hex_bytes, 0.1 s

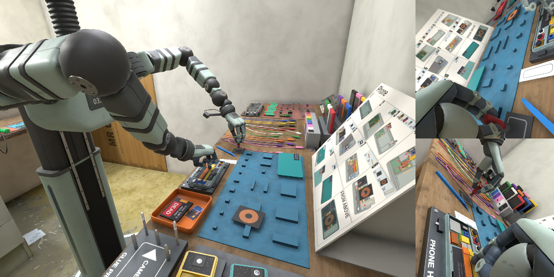R -15 352 609, 28 95 17, 80 -33 51, 0, tips 18 37 68, 15 39 104, 5 36 63, -9 34 56. L 104 334 779, 14 98 -15, -51 20 84, 5, tips 12 -30 105, 20 -48 105, 5 -47 105, -9 -36 47. Base. Camera 381, -2 38 93, 100 6 0

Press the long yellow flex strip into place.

7EE7FF80F800800800FFF800800800800800800800800800800800800800800800800800800FFF800800800800800800800800800800800800800800800
